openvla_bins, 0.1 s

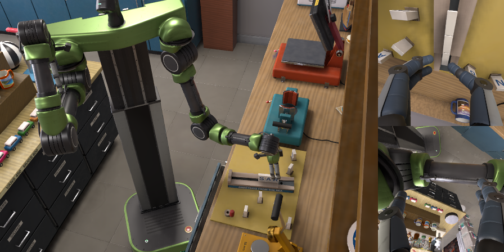R -468 -171 1392, 8 70 70, 26 67 -70, 126, tips 0 -75 146, 12 74 147, -12 74 147. L 403 217 1814, 25 80 54, 20 -59 78, 27, tips 0 21 145, 12 -22 147, -12 -24 146. Base. Camera 2437, -8 -71 -70

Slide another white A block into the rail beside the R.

128 128 128 128 128 128 255 128 128 128 128 128 128 128 128 128 130 137 118 133 148 147 87 128 128 128 128 128 128 128 128 128 128 128 128
